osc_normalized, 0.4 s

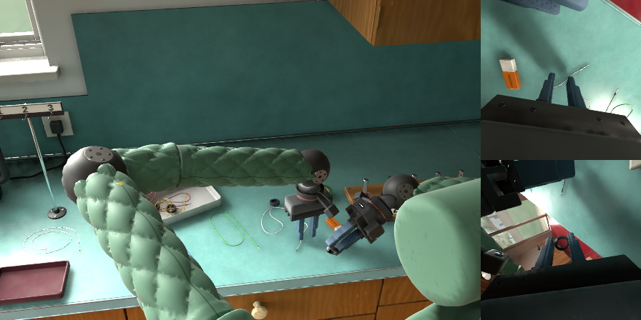R 564 -70 58, -11 86 -50, 5 -50 -86, 28. L 662 -40 22, 0 0 -100, -4 100 0, 24. Camera -200 372 889, 80 -22 -56, -28 -96 -2

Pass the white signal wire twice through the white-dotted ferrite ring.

[-0.002, -0.002, 0.001, 0.000, 0.000, -0.001, 0.99, 0.074, 0.000, 0.105, 0.000, 0.000, -0.001, 0.56]
